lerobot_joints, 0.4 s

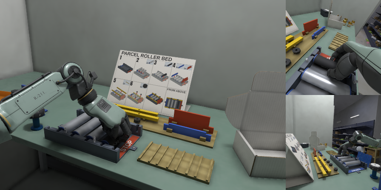R joints 0 4 103 -33 -86 86, 589 -106 862, 31 7 -95, 11 -99 -4, 33, tips 20 30 149, 30 82 150, 8 82 150, -13 52 68. Torso joints 703. Camera 15 -529 1283, 81 46 -35, 51 -86 6
{"j1.pos": 0.3, "j2.pos": 4.4, "j3.pos": 102.7, "j4.pos": -32.7, "j5.pos": -85.7, "j6.pos": 85.9, "grip.pos": 29, "thumb_x.pos": 19.7, "thumb_y.pos": 29.5, "thumb_z.pos": 148.6, "index_x.pos": 30.2, "index_y.pos": 82.1, "index_z.pos": 149.8, "middle_x.pos": 8.0, "middle_y.pos": 81.9, "middle_z.pos": 149.9, "ring_x.pos": -13.4, "ring_y.pos": 52.0, "ring_z.pos": 67.8, "t1.pos": 702.8}

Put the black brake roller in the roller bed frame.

{"j1.pos": 1.7, "j2.pos": 5.4, "j3.pos": 106.2, "j4.pos": -31.8, "j5.pos": -88.4, "j6.pos": 81.2, "grip.pos": 37, "thumb_x.pos": 19.7, "thumb_y.pos": 24.7, "thumb_z.pos": 148.3, "index_x.pos": 30.3, "index_y.pos": 86.4, "index_z.pos": 149.8, "middle_x.pos": 8.0, "middle_y.pos": 86.2, "middle_z.pos": 150.0, "ring_x.pos": -13.5, "ring_y.pos": 50.5, "ring_z.pos": 72.3, "t1.pos": 702.8}
